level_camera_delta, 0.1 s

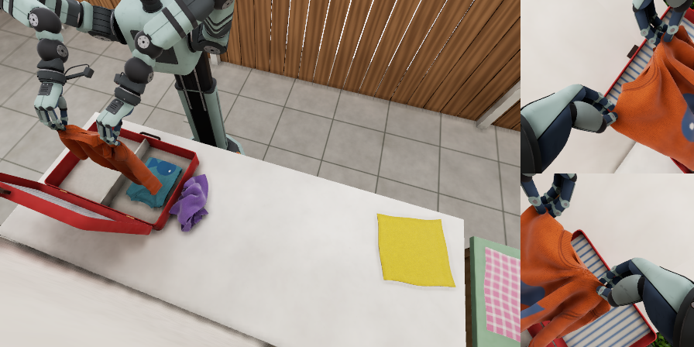R -573 622 505, -2 93 -38, -7 -38 -92, 0, tips 14 36 102, 19 49 105, 3 48 105, -10 43 102. L -414 622 457, -20 92 -33, 50 38 78, 0, tips 14 -37 102, 19 -49 105, 4 -46 104, -11 -44 102. Base. Camera 1082, 0 87 48, 100 0 0

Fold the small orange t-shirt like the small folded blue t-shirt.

R496471486493500500500t500515493i498488495m501493497r500500500 L497471488495500504500t501486493i498512495m500503498r500500500 B500500500
